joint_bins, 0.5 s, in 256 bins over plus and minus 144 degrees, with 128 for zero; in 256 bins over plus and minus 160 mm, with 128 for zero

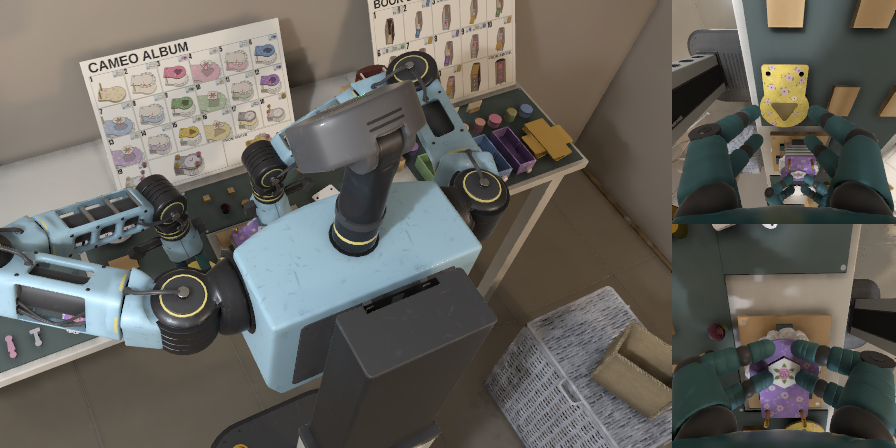R joints 92 17 -114 108 -95 75 92, 361 -44 37, 0 -14 -99, -100 0 0, 12, tips 19 -15 108, 19 14 107, -19 19 110, -19 -18 110. L joints 95 61 -115 135 -100 62 74, 329 144 70, 0 -21 -98, 100 0 0, 48, tips 19 32 131, 19 -32 131, -19 -32 131, -19 32 131. Torso joints 692. Base. Camera -371 351 1204, 48 -36 -80, -46 -88 12

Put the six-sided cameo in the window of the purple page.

128 128 128 128 128 128 128 77 128 120 130 128 137 131 128 138 131 128 117 131 128 128 128 128 128 128 128 111 128 128 128 128 128 128 128 128 128 128 128 128 128 128 128 128
